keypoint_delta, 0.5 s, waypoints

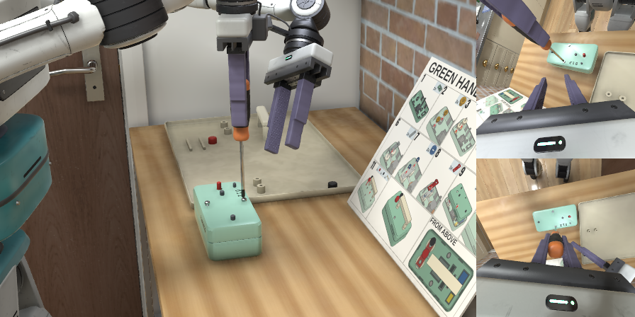R -8 360 1135, 0 100 0, 13 0 99, 29. L 60 429 1185, -24 75 -61, -58 39 72, 46. Base. Camera 574, -1 36 93, 100 3 0

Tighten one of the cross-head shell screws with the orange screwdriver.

R500506500504501528496501472 L500500500 B500500500
